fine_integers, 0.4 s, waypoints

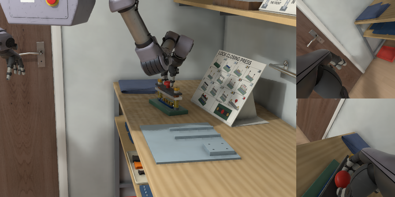R 544 -339 128, -1 -1 -100, 76 65 -1, 34, tips 14 24 124, 23 74 125, 5 72 125, -11 40 61, -27 38 55. L 320 340 174, 0 0 -100, -100 0 0, 96, tips 15 12 123, 26 -105 124, 5 -106 125, -16 -106 122, -40 -102 103. Base. Camera -1368 -649 589, 94 20 -27, 21 -98 1
54393,-33897,12827,-13144,-28474,162,3412,1434,2421,12414,2296,7442,12523,500,7223,12466,-1143,4016,6059,-2720,3799,5549,31960,33952,17447,22207,-22220,-2,9600,1503,1200,12308,2592,-10545,12443,500,-10621,12529,-1612,-10637,12167,-3973,-10204,10318,0,0,0

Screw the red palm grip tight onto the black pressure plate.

54487,-33662,12833,-23528,-20850,157,1947,1726,4097,12015,2224,6654,12360,500,6552,12315,-1143,4070,5791,-2720,3848,5324,32007,33995,17467,22225,-22226,0,9600,1500,1195,12309,2592,-10541,12444,500,-10617,12531,-1612,-10639,12166,-3972,-10202,10319,-9,-3,1
